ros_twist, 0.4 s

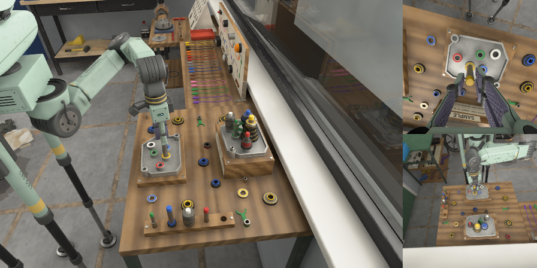R 554 -65 137, 0 0 -100, -17 99 0, 23. Base. Camera 602 -745 708, 9 76 -65, 99 -15 -3

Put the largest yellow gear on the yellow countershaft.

twist: {linear: {x: 0.031, y: 0.027, z: 0.118}, angular: {x: 0.00, y: 0.00, z: 0.00}}
gripper: {position: 0.023}
cmd_vel: {linear: {x: 0.000, y: 0.000}, angular: {z: 0.000}}
